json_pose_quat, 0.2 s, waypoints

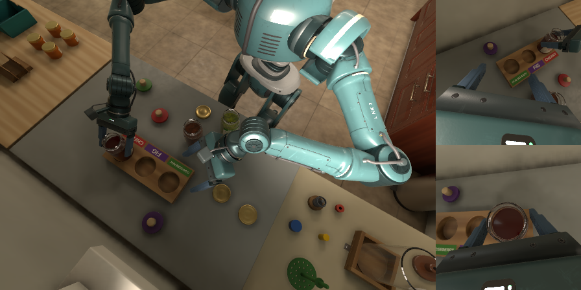R 660 -83 948, 63 30 -72, 43 -90 1, 86. L 534 179 1055, 62 -33 -71, -47 -89 0, 92. Base. Camera 594 319 1571, -29 -26 -92, -73 68 4
{"right": {"position": [0.660, -0.083, 0.948], "rotation": [0.080, -0.904, -0.207, -0.364], "gripper": 0.086}, "left": {"position": [0.534, 0.179, 1.055], "rotation": [0.093, 0.898, -0.221, 0.370], "gripper": 0.092}, "base": [0.000, 0.000, 0.000]}

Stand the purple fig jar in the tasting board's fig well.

{"right": {"position": [0.654, -0.090, 0.968], "rotation": [0.079, -0.904, -0.209, -0.366]}, "left": {"position": [0.521, 0.164, 1.055], "rotation": [0.117, 0.881, -0.279, 0.363]}}
